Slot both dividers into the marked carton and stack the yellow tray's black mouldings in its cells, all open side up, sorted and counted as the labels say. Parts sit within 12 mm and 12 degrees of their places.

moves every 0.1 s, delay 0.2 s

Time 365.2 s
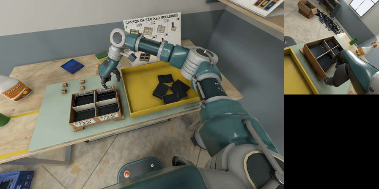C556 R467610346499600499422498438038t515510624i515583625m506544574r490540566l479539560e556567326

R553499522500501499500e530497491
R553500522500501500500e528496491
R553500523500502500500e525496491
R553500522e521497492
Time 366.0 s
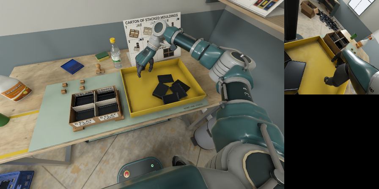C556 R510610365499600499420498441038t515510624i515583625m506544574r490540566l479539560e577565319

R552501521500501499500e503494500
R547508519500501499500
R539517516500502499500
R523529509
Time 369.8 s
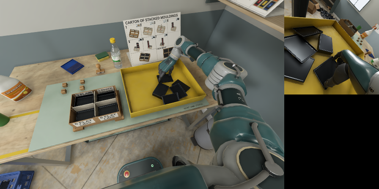C556 R539636379499600500417499444054t508497625i514589625m506544574r490540566l479539560e574574318

hold
R500500498
R500499498t502497500i498507499
Rt502496499i496508498e499496502
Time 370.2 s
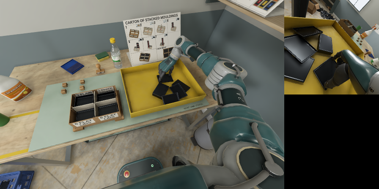C556 R539636378499600500417499444054t509497624i515590625m506544574r490540566l479539560e574574318

Rt502494499
Rt502493498i498508498
Rt502492499i500507499
Rt501491498i502506499
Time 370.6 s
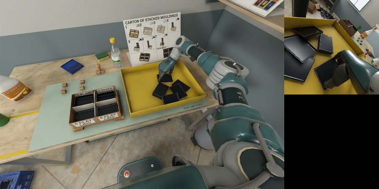C556 R539636378500600500417500445056t511497624i512593625m506544574r490540566l479539560e575573318

Rt502491498i504506499
Rt501489497
Rt504491498i500501500
Ri496505499
Ri496506499
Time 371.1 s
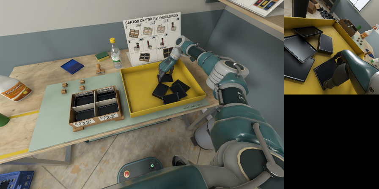C556 R539636378499600500417499445057t513496624i515591625m506544574r490540566l479539560e575573318

Ri498508498
Rt501493498i499508499
hold
hold
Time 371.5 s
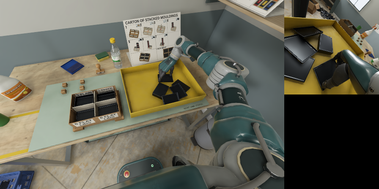C556 R539636378499600500417499445057t515495624i512590625m506544574r490540566l479539560e575573318

hold
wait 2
R499496499
R499493499
R499493498
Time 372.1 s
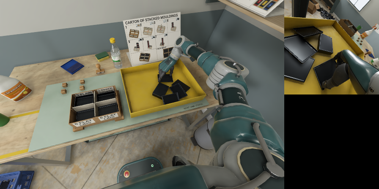C556 R539635378499600500417499445057t516495624i512591625m506544574r490540566l479539560e575573318

hold
hold
hold
R499478499
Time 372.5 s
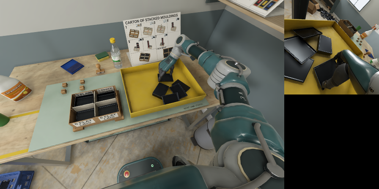C556 R539634378499600500417500445057t516495624i512591625m506544574r490540566l479539560e575573318

R499456499500499499500
R496442498501498500500
R490446493500497500500
R475460484500497500500e506485499
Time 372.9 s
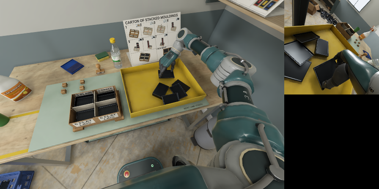C556 R539621378500600500418500443057t516495624i512591625m506544574r490540566l479539560e578567318

R460477475500497499500
R450492469500497500500
R448497469
R448500468499498501500e494505502
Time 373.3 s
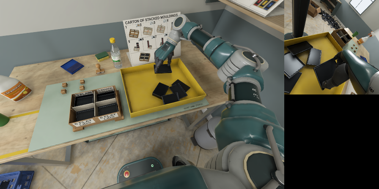C556 R525609370500600501420501440057t516495624i512591625m506544574r490540566l479539560e580564318

R448500468500498500500e490503505
R448500468500497500500e487503506
R448499468500497501500e484504507
R448499468e480503509
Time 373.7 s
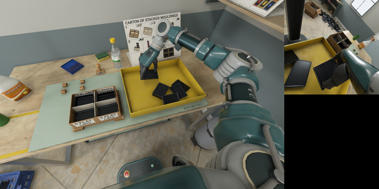C556 R505609358501600500422501437057t516495624i512591625m506544574r490540566l479539560e577565319

R448500468500498501500
R449500468500498500500
R448499467500497500500
R448499467500497501500
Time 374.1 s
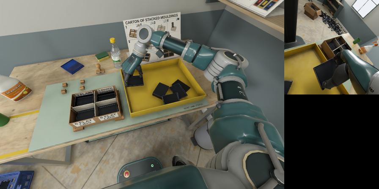C556 R484610345500600500424500435057t516495624i512591625m506544574r490540566l479539560e568567323

R448499468500497501500e466500509
R449499468
R449499468501498500500
R449500467501497501500
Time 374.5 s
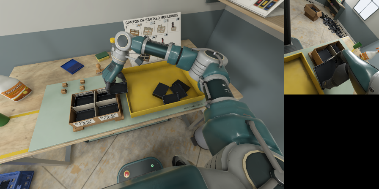C556 R463609333500600500427500432057t516495624i512591625m506544574r490540566l479539560e554567327

R449500468500497501500e456499503
R449500468500498500500e454500500
R450500469500498500500e453499498
R455507471500498501500
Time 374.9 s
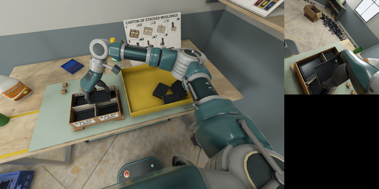C556 R441610319501600500429501429057t516495624i512591625m506544574r490540566l479539560e536567328

R463512476500498501500
R478510485
hold
R500500499
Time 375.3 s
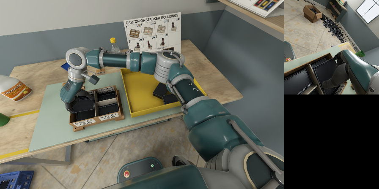C556 R429613312501600499431500427057t516495624i512591625m506544574r490540566l479539560e522569326

hold
hold
hold
hold
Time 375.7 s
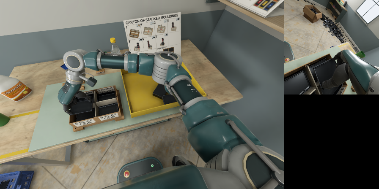C556 R428613312500600500431500428057t516495624i512591625m506544574r490540566l479539560e522569326

R500500500
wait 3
R501502495501498500500
R502505491500497500500
R502507488500496500500
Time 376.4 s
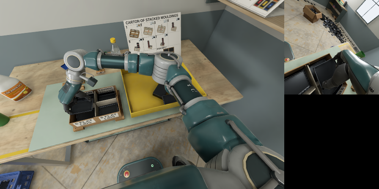C556 R428613312500600500431500427057t516495624i512591625m506544574r490540566l479539560e522570326

R502506489500496500500
R501504492
hold
hold
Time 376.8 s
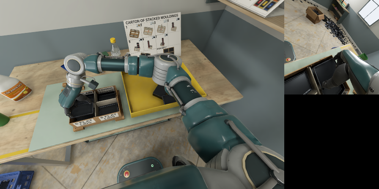C556 R429616308500600500435500424057t516495624i512591625m506544574r490540566l479539560e522571326

hold
R499508498
R499516498
R500524498e500509498
R500524499e500508498
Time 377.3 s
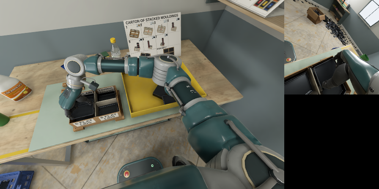C556 R429618308500600500435500424057t516495624i512591625m506544574r490540566l479539560e522573325

R500520499e500510497
R500512499
R500506499
hold
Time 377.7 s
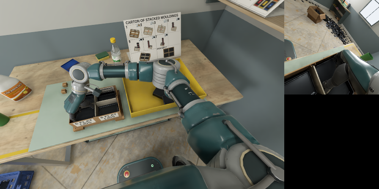C556 R429627307500600500435500424057t516495624i512591625m506544574r490540566l479539560e522577324

hold
R499501499
R499502499
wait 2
R500501499t499507500i503495500
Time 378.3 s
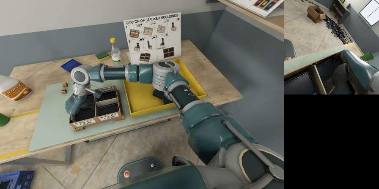C556 R429628308499600499435499424057t516495624i512591625m506544574r490540566l479539560e522577324

R500500499t499512500
Rt499513500i503494500
R500497499t499511500i501493501
R500492499t500506500i501490500m500500499r500500499l500500499
R499483499500501500500t501512500i502483499m500500497r500500497l501500497
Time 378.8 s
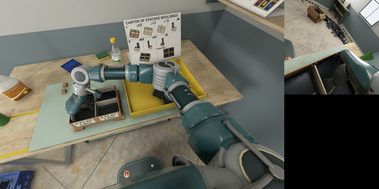C556 R429628308500600500435500424042t515508624i515585625m506544574r490540566l479539560e522577324

R499469499500503500500t502517498i502481497
R503459500501506500500t500499500i499505500m500500501r500500501l500500501e506477507
R518463508501512500500l500500502e525478509
R531475514500516500500e541483509
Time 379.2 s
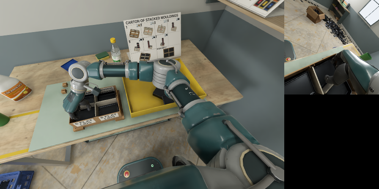C556 R430617308500600500432500427020t516521624i516568624m506544572r490540564l479539558e524571326

R527489513500513500500e534492505
R512496505
hold
hold
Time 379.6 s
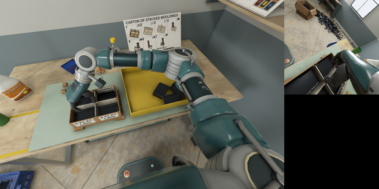C556 R438610312500600501421500438036t515511624i515581625m506544574r490540566l479539559e535567328

hold
hold
R521500509500507500500t500498500i500502500
R540500519500514499500t500493500i500508500
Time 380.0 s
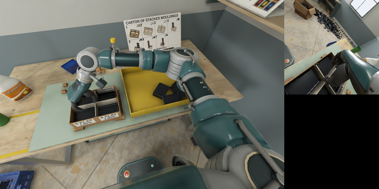C556 R438610312500600500421500438037t515511624i515582625m506544574r490540566l479539559e535567328

R554500525500518500500t500488500i500513500
R553500524500518500500t500484500i501513501e559494492
R552500524500519500500t500486500i500512500e558493488
R551499524501519499500i500508500
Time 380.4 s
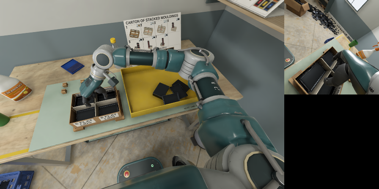C556 R454610319500600500411500454050t515503625i515592625m506544574r490540566l479539559e557566326

R551499524501518499500
R551499524501518499500
R552500524500518499500
R552500524500518499500
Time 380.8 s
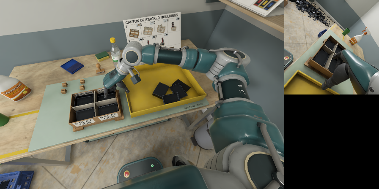C556 R475610329501600501402501478066t515491624i515601625m506544574r490540566l479539559e578564319

R552500524501518500500e541492471
R551500524501518500500
R551500524501518500500
R551500524500518499500
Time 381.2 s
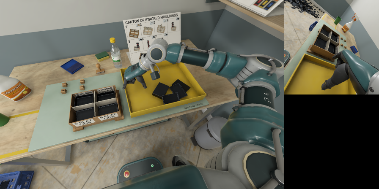C556 R496610339501600501400501504066t515491624i515600625m506544574r490540566l479539559e595561307

R552499524501518499500
R551500523501518499500
R548505522501518500500
R542512520501517500500
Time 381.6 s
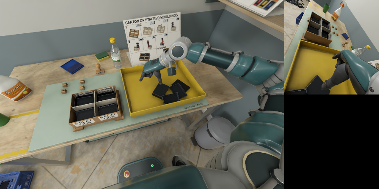C556 R519610350502600502405501532066t515491624i515600625m506544574r490540566l479539559e606560296

R528525512500514499500
R512533505500510499500e503503495
R502525500e500501500
R499509499501502500500
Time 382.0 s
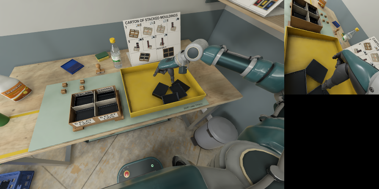C556 R531619356502600501413501550066t515491624i515600625m506544574r490540566l479539559e610560290

hold
hold
hold
R500513499499499501500
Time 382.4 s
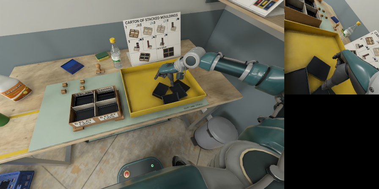C556 R532621356502600502414501552066t515491624i515600625m506544574r490540566l479539559e610560290

R501525498
R501531498499499501500
R500527498
R500521499500500501500
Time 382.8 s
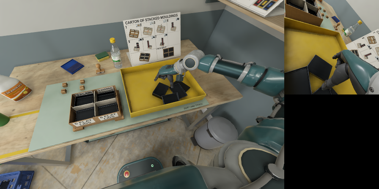C556 R532628356501600500414501551066t515491624i515600625m506544574r490540566l479539559e609562290

R499514498
R499507499
hold
hold
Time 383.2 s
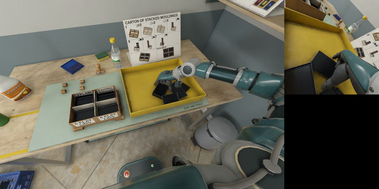C556 R532635356500600500414500551066t515491624i515600625m506544574r490540566l479539559e609564291

hold
Rt500507501i500496500
Rt500513501i500491500
Rt500514501i500491500
Rt500511500
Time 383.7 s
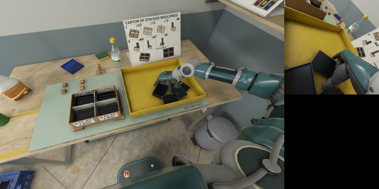C555 R532636356501600500414500551059t515495625i515595627m506544574r490540566l479539559e608564291

Rt500509499i500494499
R499498498t500510499i500491499
Rt500499500i500502500
Rt500503500i501498500m500500499r500500499
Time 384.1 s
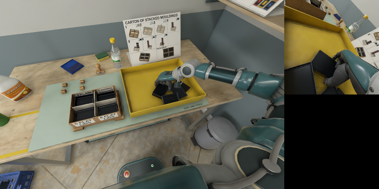C556 R532636356500600500414500551044t515507624i515589626m506544574r490540566l479539559e609564291

Rt500509500i501492501m500500497r500500497l500500498
Rt501513500i501487500l501500497
Rm500500497r500500497
Rt501513500i501487500m500500497r500500497l501501497
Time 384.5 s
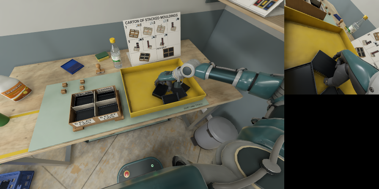C556 R532636356500600500414500551043t515508624i515588626m506544572r490540564l479539558e609564291

Rm500500497r500500497
Rm500500497r500500497l500500498
Ri500487500m500500497r500500497l500500498
hold
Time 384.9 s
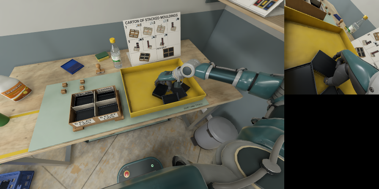C556 R532636356500600500414500551043t515508625i516588626m506544569r490540561l479540555e609564291

Rm500500497r500501497l500501498
hold
hold
Rt501513499m500501498r500501499l500501499
hold
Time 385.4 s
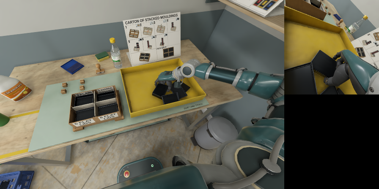C556 R532636356500600500414500551043t515508625i515588626m506544564r490541557l478541552e609564291

hold
R496498504r499501499
R493497510
R490496515
R491495516
R493486510
